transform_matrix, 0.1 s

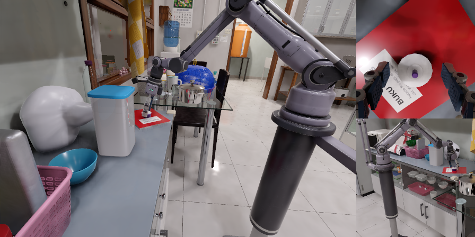R 553 -262 38, 25 0 -97, 0 -100 0, 72. Camera 378 515 342, 2 -92 -39, -100 -5 6
matrix: 0.968 0.001 0.250 0.553 0.002 -1.000 -0.003 -0.262 0.250 0.004 -0.968 0.038; gripper: 0.072

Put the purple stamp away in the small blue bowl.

matrix: 0.968 0.002 0.249 0.553 0.002 -1.000 -0.003 -0.261 0.249 0.003 -0.968 0.039; gripper: 0.042
